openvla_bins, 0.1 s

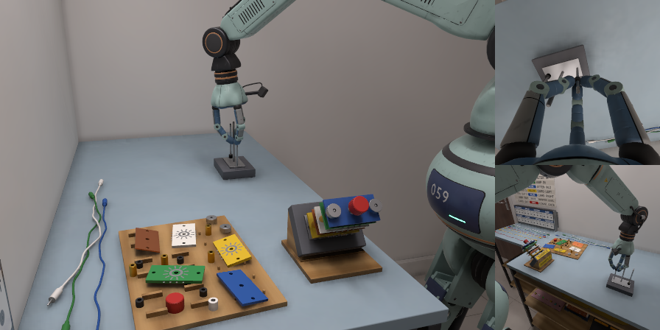R -35 -71 1158, 12 94 31, -48 32 -81, 6, tips 0 -13 147, 11 7 147, -6 3 146. Base. Camera 405, 0 -95 -32

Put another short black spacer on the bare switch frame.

128 138 131 128 128 128 0 128 128 128 128 128 128 128 128 128 128 128 128
